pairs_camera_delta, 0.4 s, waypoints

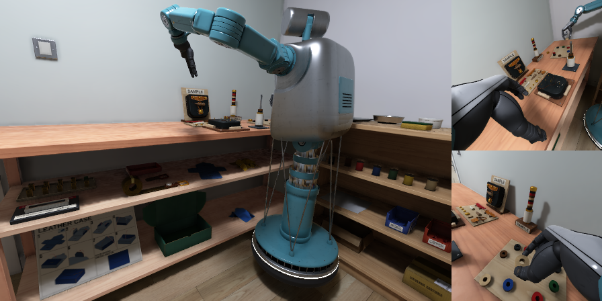R 368 -349 1572, -31 93 -20, -82 -16 55, 15, tips 15 23 124, 15 63 125, 7 45 63. L -140 -347 919, 29 92 28, 13 25 -96, 81, tips 15 1 124, 21 -95 126, 5 -95 125. Base. Camera 996, 5 -97 -24

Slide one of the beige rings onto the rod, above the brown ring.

R: position x=-50 y=-24 z=-84 rotation rx=-0.3 ry=-5.7 rz=-2.1 grip=-14 thumb thumb_x=+1 thumb_y=+14 thumb_z=-3 index index_x=+2 index_y=-13 index_z=-4 middle middle_x=+0 middle_y=+0 middle_z=+0 | L: position x=+0 y=+0 z=+0 grip=-1 thumb thumb_x=+0 thumb_y=+0 thumb_z=+0 index index_x=+0 index_y=-1 index_z=+0 | base forward=+0 left=+0 turn_left=+0.0
